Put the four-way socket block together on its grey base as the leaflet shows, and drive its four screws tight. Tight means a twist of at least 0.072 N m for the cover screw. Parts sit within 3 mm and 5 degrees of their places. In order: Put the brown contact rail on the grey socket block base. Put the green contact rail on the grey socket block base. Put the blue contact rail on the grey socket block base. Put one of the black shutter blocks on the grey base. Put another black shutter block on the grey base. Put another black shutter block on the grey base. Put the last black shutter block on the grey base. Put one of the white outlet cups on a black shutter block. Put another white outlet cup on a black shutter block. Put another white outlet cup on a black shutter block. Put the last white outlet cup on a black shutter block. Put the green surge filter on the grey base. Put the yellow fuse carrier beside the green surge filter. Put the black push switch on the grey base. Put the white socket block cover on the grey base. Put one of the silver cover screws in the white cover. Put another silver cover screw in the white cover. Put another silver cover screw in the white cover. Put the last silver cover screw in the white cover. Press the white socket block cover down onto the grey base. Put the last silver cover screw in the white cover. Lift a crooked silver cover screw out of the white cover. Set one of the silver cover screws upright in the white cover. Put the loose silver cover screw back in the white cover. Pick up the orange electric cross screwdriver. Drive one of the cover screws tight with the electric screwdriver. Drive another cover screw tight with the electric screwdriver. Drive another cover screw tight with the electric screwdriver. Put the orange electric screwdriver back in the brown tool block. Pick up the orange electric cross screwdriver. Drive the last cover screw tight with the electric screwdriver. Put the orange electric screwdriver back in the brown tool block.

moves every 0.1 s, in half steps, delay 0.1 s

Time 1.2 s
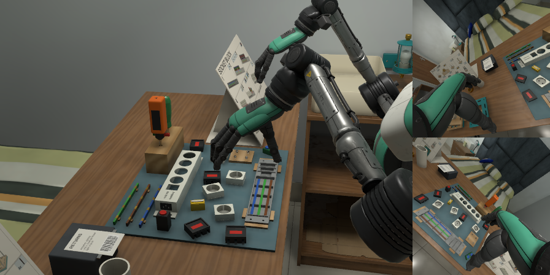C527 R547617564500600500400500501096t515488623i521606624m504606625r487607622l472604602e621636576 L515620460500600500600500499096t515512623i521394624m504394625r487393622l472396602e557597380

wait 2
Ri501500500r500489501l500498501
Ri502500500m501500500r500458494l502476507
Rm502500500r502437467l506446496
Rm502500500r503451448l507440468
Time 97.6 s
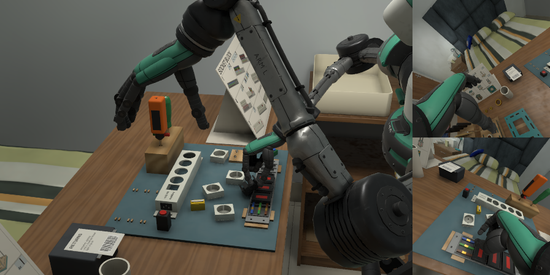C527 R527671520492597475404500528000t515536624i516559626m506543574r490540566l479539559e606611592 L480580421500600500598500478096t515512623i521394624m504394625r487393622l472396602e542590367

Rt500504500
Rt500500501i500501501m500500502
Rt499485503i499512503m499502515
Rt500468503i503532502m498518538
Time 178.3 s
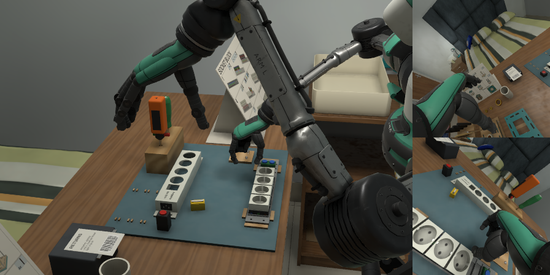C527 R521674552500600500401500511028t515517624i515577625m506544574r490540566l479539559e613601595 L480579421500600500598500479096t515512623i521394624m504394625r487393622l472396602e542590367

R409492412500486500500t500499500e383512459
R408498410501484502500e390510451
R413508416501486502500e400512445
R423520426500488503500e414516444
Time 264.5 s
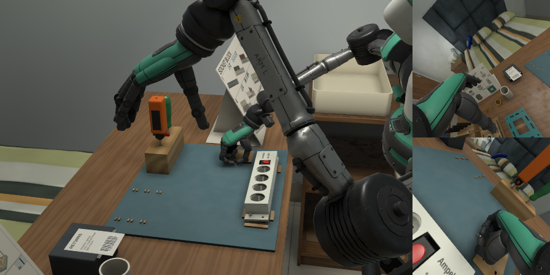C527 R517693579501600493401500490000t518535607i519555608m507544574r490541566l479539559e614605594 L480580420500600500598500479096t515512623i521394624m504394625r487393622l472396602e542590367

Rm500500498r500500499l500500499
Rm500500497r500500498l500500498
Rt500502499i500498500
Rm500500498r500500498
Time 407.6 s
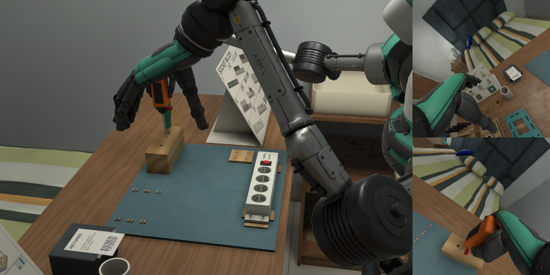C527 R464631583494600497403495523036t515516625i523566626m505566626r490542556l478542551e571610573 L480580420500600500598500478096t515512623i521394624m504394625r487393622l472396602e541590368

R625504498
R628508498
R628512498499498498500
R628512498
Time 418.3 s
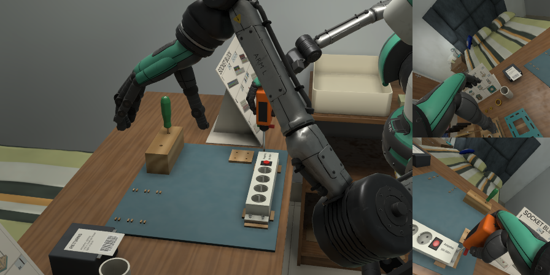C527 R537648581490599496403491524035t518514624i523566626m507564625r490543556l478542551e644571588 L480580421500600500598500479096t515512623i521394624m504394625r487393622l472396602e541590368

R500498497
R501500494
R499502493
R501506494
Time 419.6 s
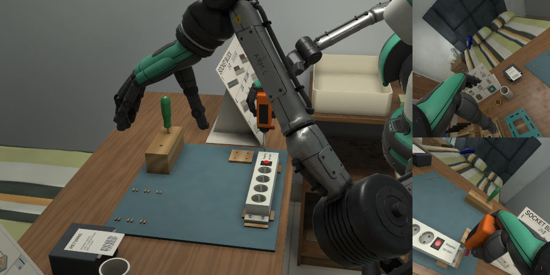C527 R537649580490599496403492524036t515515624i523566626m507565625r490543556l478542551e644572589 L480580421500600500598500479096t515512623i521394624m504394625r487393622l472396602e541590368

R499500493
R500504497
hold
hold
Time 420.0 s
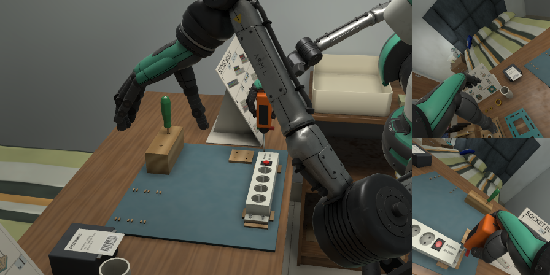C527 R537649579490599497403491524036t515515624i523565626m507565625r490543556l478542551e643572589 L480579420500600500598500479096t515512623i521394624m504394625r487393622l472396602e541590368

hold
R500498500
R502494499t502537490i498480493
hold
R503496497
R503500497
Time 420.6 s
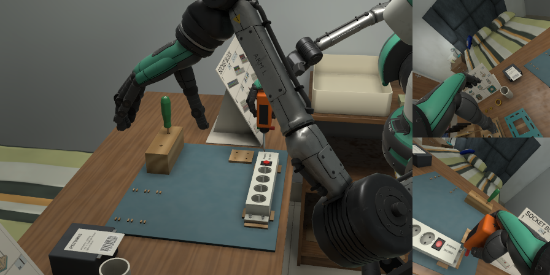C527 R537649579490599497403491524036t515515624i524565626m507565625r490543556l478542551e644572589 L480580421500600500598500479096t515512623i521394624m504394625r487393622l472396602e541590368

R502504499
hold
hold
hold
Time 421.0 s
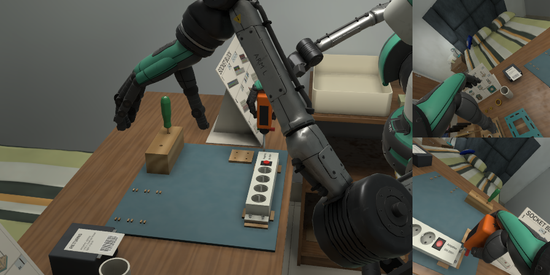C527 R537650579490599497403491524036t515515624i524566626m507565625r490543556l478542551e644572589 L480580421500600500598500479096t515512623i521394624m504394625r487393622l472396602e541590368

R502508499
R502514499
R502516499
R501516502
hold
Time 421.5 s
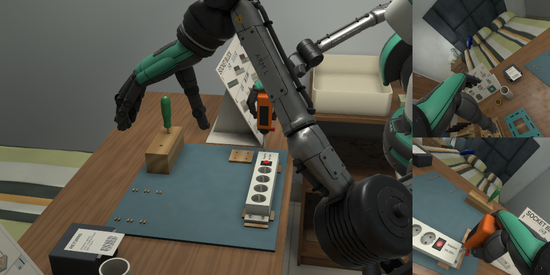C527 R537650578489599497403490524036t515515624i524565626m507565625r490543556l478542551e643573589 L480579420500600500598500478096t515512623i521394624m504394625r487393622l472396602e541590368

hold
hold
hold
R501516502
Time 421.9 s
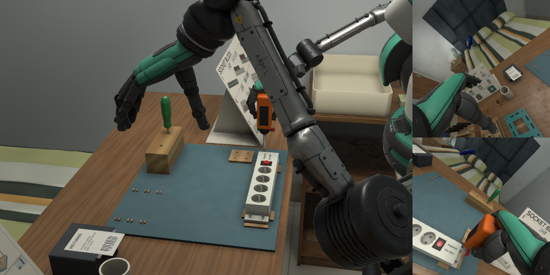C527 R537650578489599497403490524036t515515624i524565626m507565625r490543556l478542551e643573589 L480580420500600500598500479096t515512623i521394624m504394625r487393622l472396602e541590368

hold
hold
hold
R503516503
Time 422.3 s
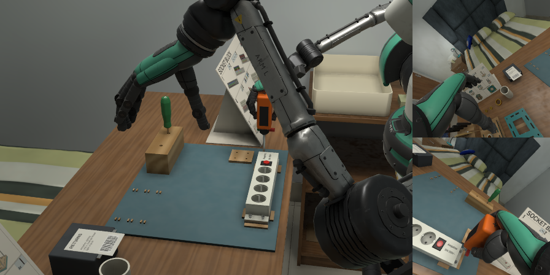C527 R537650578489599497403490524036t515515624i524565626m507565625r490543556l478542551e643573589 L480580420500600500598500479096t515512623i521394624m504394625r487393622l472396602e541590368

hold
Rt503537490m498479490
R500514503
hold
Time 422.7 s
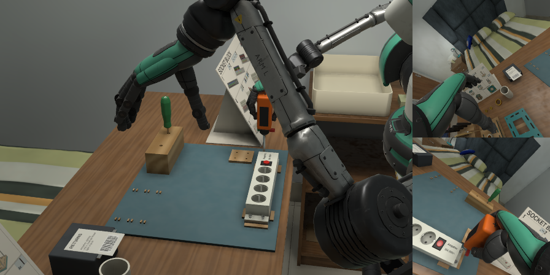C527 R537651578489599497403490524036t515515624i524565626m507565625r490543556l478542551e643573589 L480580420500600500598500479096t515512623i521394624m504394625r487393622l472396602e541590368

R501514502
hold
hold
R501514502
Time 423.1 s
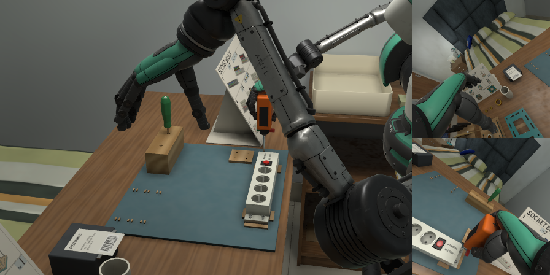C527 R537651578489599497403490524036t515515624i524565626m507565625r490543556l478542551e643573589 L480579420500600500598500479096t515512623i521394624m504394625r487393622l472396602e541590368

hold
R501514502
hold
R501514502
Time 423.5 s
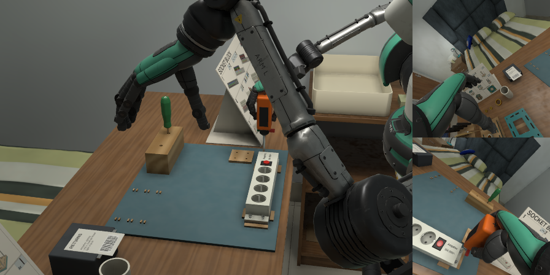C527 R537651578489599497403490524036t515515624i524565626m507565625r490543556l478542551e643573589 L480579420500600500598500479096t515512623i521394624m504394625r487393622l472396602e541590368

hold
hold
R503510503
hold
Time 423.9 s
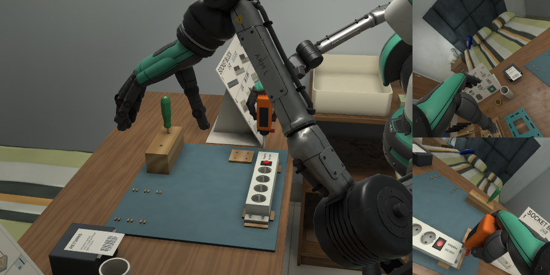C527 R537651578489599497403490524036t515515624i524565626m507565625r490543556l478542551e643573589 L480579420500600500598500479096t515512623i521394624m504394625r487393622l472396602e541590368

R501510502
hold
hold
hold
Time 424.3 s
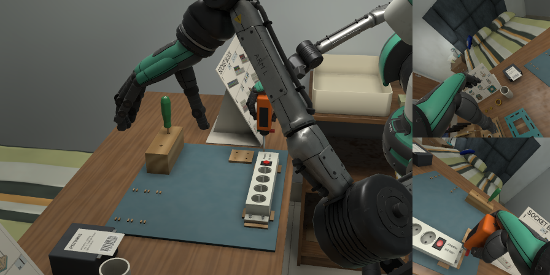C527 R537651578489599497403490524036t515515624i524565626m507565625r490543556l478542551e643573589 L480579420500600500598500479096t515512623i521394624m504394625r487393622l472396602e541590368

Rt506537490i498481492
Rt513536491i498482493m497476488
Rt516536491m497475487
Rt518536491m499475488
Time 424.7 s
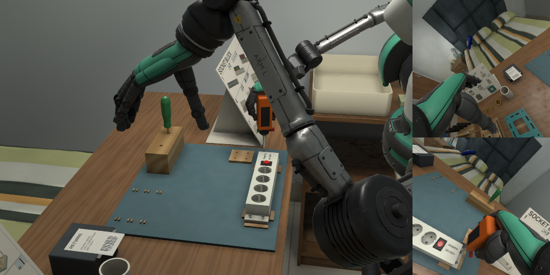C527 R537651578490599496403491522035t507516623i526564625m506568626r490543556l478542551e643573589 L480580420500600500598500479096t515512623i521394624m504394625r487393622l472396602e541590368

Rm501476489
hold
Rt516537490m497475488
hold
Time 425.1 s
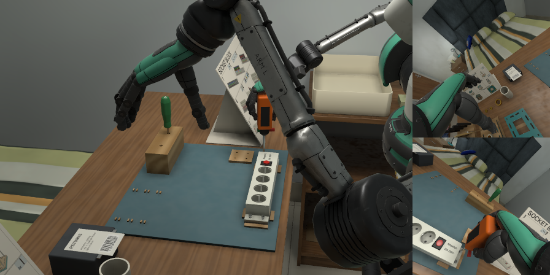C527 R537651579490599497403490523035t511516624i526564625m507568626r490543556l478542551e643573589 L480579420500600500598500478096t515512623i521394624m504394625r487393622l472396602e541590368

Rm500478489
R503504500i496481493m504482492
R503500500
Rm501478490
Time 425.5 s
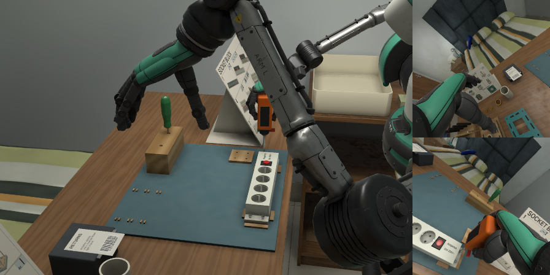C527 R537651579489599497403490522036t512515624i525565625m504567626r490543556l478542551e643573589 L480580420500600500598500478096t515512623i521394624m504394625r487393622l472396602e541590368

Rt516537490m500476489
hold
hold
R503502500499494498500
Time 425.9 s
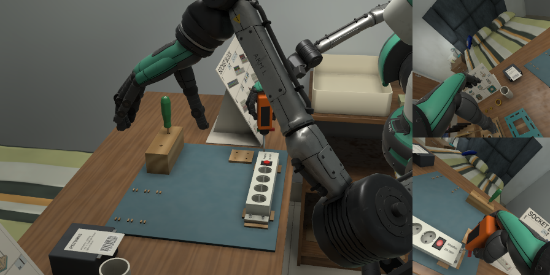C527 R537651579490599497403491522035t510516624i525564625m505568626r490543556l478542551e643573589 L480580420500600500598500479096t515512623i521394624m504394625r487393622l472396602e541590368

R502500499499484498500t518537489i496481492m500476488
R503500497499478498500
R503500497500478500500
R503500497500478500500
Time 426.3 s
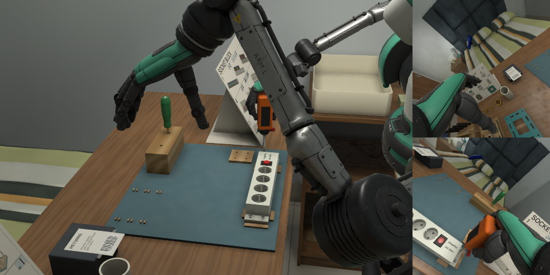C527 R537651578491599496401491511036t514515624i524565625m505567625r490543556l478542551e643571589 L480580421500600500598500478096t515512623i521394624m504394625r487393622l472396602e541590368

R503500497497476500500
R502500496497476500500t510537489i497478492m500479490
R502500496497476500500
R502498496499484498500t505537490m501481491
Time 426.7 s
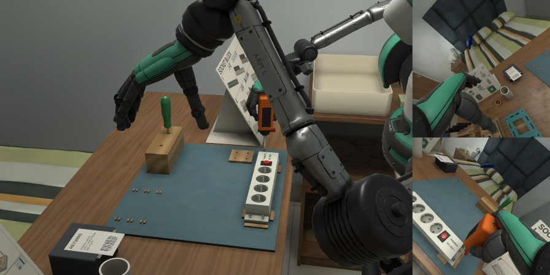C527 R538651578491599494401491494035t520515624i525566625m504565625r490543556l478542551e643572589 L480580421500600500598500478096t515512623i521394624m504394625r487393622l472396602e541590368

R502496496
R503492497499498498500
R502490499
Rt503537490m499480490
